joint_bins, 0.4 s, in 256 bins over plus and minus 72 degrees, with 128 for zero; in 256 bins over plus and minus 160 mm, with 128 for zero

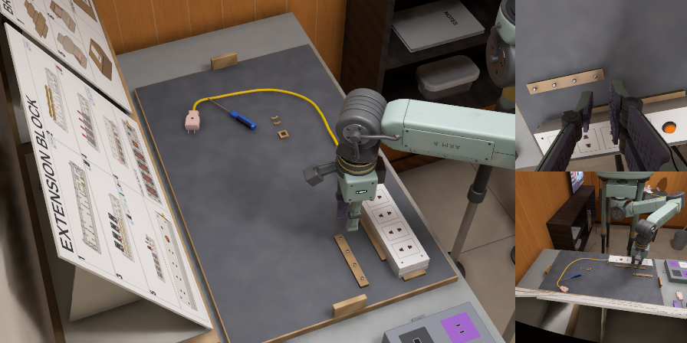R joints -83 109 85 118 70 86 -26, 616 154 84, 0 0 -100, -15 -99 0, 19. Torso joints 606. Base. Camera 972 861 1124, -17 -63 -76, -96 28 -2

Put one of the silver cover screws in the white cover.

131 120 131 126 135 130 111 40 128 128 128 128
